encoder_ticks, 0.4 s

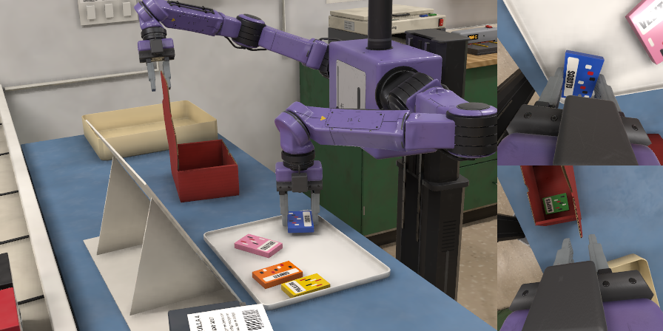R joints 112 36 84 63 -18 -113 -21, 603 -182 1110, 0 43 -90, 100 -2 -1, 29. L joints 149 87 30 129 -54 -107 150, 379 338 906, 0 0 -100, 96 -26 0, 53. Torso joints 698. Base. Camera 749 1532 1481, -20 -92 -34, -97 23 -5
3325,2459,3009,2761,1844,761,1812,29,3743,3036,2394,3520,1429,834,3750,53,698,0,0,2048

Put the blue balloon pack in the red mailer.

3325,2458,3009,2760,1844,761,1812,29,3786,3030,2419,3514,1513,764,3783,44,698,0,0,2048
